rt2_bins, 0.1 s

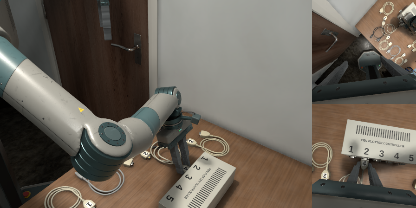R 607 -314 43, 17 -23 -96, -80 -60 -1, 30. L 427 76 402, 0 0 -100, 0 -100 0, 128. Camera 342 -933 763, 22 79 -57, 96 -26 0

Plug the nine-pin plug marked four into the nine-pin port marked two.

0 128 128 128 128 128 128 160 128 128 128 128 128 128 0
